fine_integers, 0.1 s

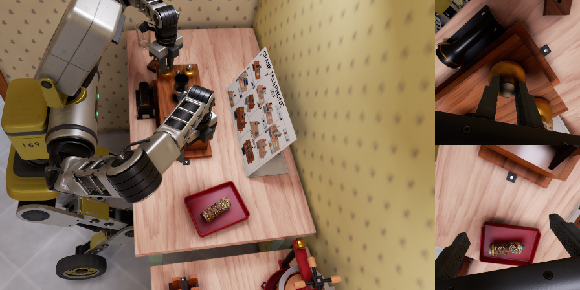R 379 -121 921, 0 0 -100, 79 61 0, 110. L 322 232 889, 0 0 -100, 76 65 0, 22. Base. Camera 260 -723 1844, 17 54 -83, 98 -15 10
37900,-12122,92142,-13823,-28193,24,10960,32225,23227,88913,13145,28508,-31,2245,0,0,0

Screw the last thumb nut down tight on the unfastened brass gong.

37909,-12110,92142,-13823,-28194,27,10960,32265,23321,88911,13393,28393,-32,39,-3,-7,-2
